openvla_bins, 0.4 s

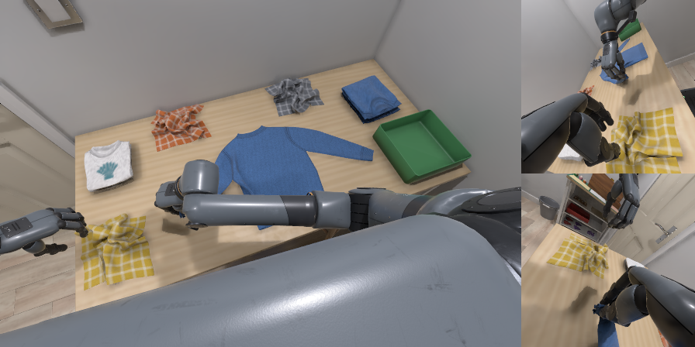R -227 102 672, 2 45 89, -99 -11 7, 0, tips 16 39 124, 24 53 126, 6 52 126, -13 48 121. L -454 157 570, 1 46 89, -64 69 -35, 32, tips 17 -23 124, 26 -71 125, 6 -71 125, -15 -71 121. Base. Camera 740, 0 -46 -89

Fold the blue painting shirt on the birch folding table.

124 133 132 127 131 132 1 128 128 128 128 128 128 128 128 128 128 128 128 128 128 128 128 128 128 86 128 128 128 128 128 128 128 128 128 128 128 128 128 128 128
